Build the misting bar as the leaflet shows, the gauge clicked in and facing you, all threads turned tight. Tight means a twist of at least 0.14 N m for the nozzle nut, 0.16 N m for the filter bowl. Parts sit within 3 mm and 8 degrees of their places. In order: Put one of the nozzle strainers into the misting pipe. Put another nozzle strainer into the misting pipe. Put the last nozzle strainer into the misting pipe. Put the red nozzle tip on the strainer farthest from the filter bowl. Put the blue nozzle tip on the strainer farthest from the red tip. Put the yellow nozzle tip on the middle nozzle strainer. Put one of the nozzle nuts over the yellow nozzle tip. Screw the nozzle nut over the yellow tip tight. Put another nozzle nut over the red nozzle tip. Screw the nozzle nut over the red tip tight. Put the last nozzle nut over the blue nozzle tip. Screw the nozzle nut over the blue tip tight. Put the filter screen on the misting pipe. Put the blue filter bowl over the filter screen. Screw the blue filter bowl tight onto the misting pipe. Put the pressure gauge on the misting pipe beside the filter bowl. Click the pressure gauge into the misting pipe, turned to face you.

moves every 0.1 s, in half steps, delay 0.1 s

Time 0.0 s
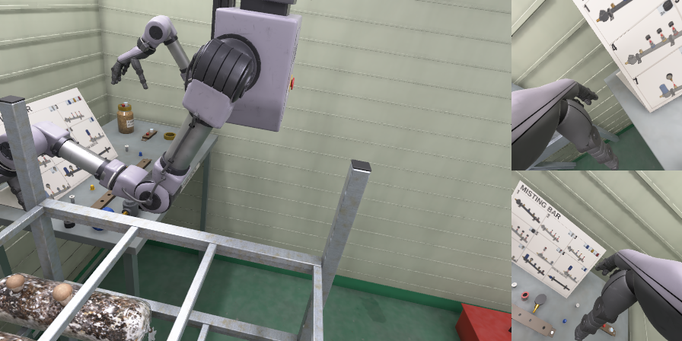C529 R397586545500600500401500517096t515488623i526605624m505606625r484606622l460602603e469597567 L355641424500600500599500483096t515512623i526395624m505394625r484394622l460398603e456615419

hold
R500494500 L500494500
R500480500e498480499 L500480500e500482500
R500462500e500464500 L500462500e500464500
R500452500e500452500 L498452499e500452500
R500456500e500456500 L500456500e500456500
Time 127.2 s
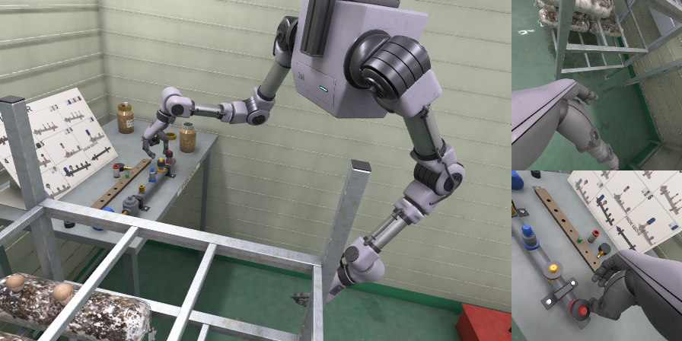C529 R426648534527596505405528483031t511528623i523574626m505573626r489540566l473538559e515600554 L566697434444544570534436569096t515512623i526395624m505394625r484394622l460398603e633586431

R516502504t502488501
R526502506t504488501
R530504500t505489501
R527502487t506491501
R518502477t506496501
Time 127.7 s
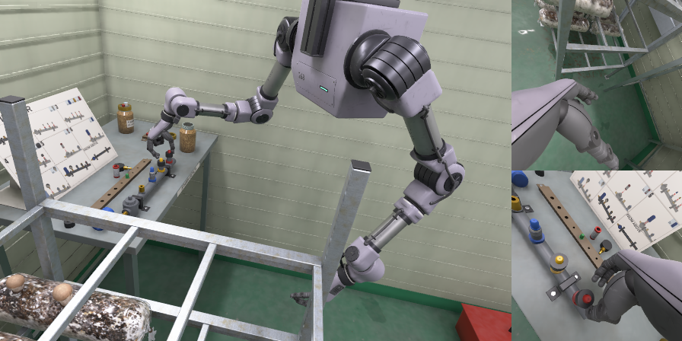C529 R431649535527596505406528483045t512514624i523574626m505573626r489540566l473538559e519600557 L566697435444544570534436569096t515512623i526395624m505394625r484394622l460398603e633586431

R510500476t504501500
R498500478t502505500
R488502478t499507500
R478502485
R473500493t498507500
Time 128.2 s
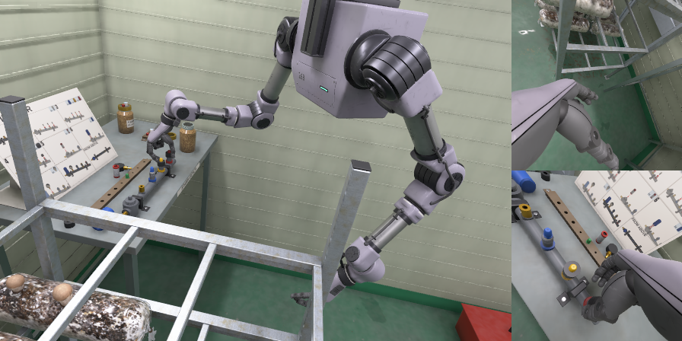C529 R431649528528596505406528483045t516514625i523574626m505573626r489540566l473538559e520603551 L566697434444544570534436569096t515512623i526395624m505394625r484394622l460398603e633586431

R471498507t498509499
R473498519t497511499
R483498532t495510498
R495500539t491507498
R511502537t490501499
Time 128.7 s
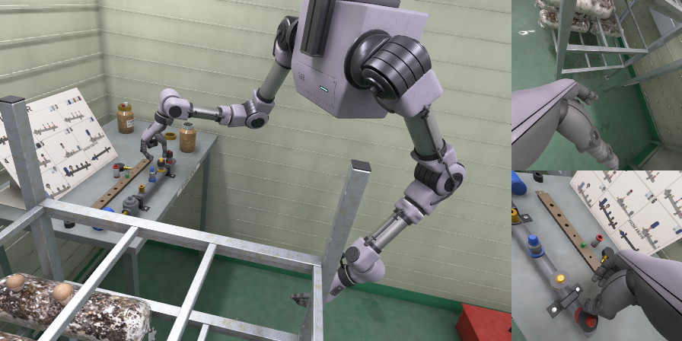C529 R425649530527596505405528483033t520527623i523574626m505573626r489540566l473538559e514602549 L566697434443544570534436569096t515512623i526395624m505394625r484394622l460398603e633586431

R523504527t493495501
R530504512t496492501
R533504503t498490502
R529502488t501489502
R524502478t504488502
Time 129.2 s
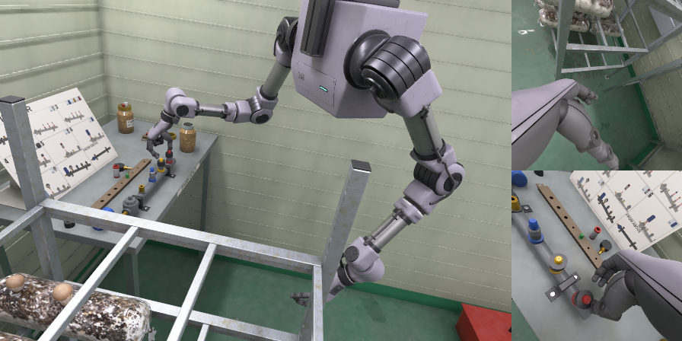C529 R430649535527596505406528483034t508525623i523574626m505573626r489540566l473538559e519600557 L566697435444544570535436569096t515512623i526395624m505394625r484394622l460398603e633586431

R510502470t506493501
R497500471t506498500
R486500477t505501500
R476500484t503503500
R472500495t502505500
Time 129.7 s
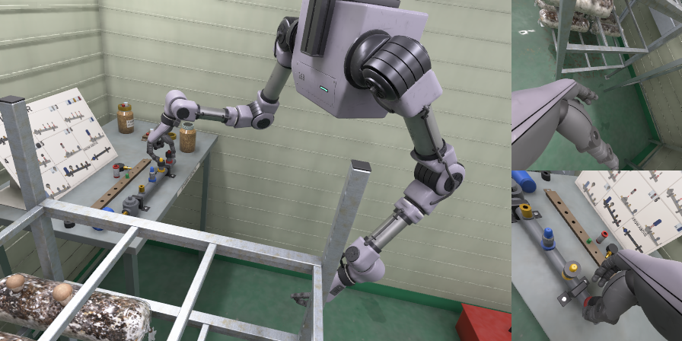C529 R431649528527596505406528483046t516513625i523574626m505573626r489540566l473538559e520603551 L566697434444544570534436569096t515512623i526395624m505394625r484394622l460398603e633586431

R471500507t500507500
R476498521t498509499
R481498529t495511499
R491498537t494513499
R500496541t490514499
